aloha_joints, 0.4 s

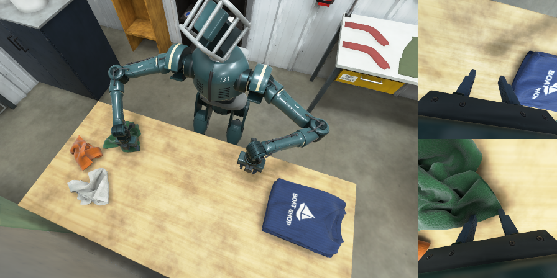R joints 75 64 -97 90 -98 69 -167, 456 -386 826, 1 0 -100, -27 96 -1, 48. L joints 80 65 -73 115 90 -99 48, 407 287 1002, 0 -1 -100, 2 100 -1, 51. Torso joints 409. Base. Camera 772 259 1936, -43 -19 -88, -36 93 -3
[1.395, 1.126, -1.274, 2.002, 1.565, -1.724, 0.844, 0.46, 1.309, 1.119, -1.696, 1.576, -1.703, 1.204, -2.920, 0.44, 0.409, 0.000, 0.000, 0.000]

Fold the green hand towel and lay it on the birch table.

[1.395, 1.126, -1.274, 2.002, 1.565, -1.724, 0.844, 0.46, 1.298, 1.112, -1.699, 1.567, -1.706, 1.192, -2.921, 0.44, 0.409, 0.000, 0.000, 0.000]
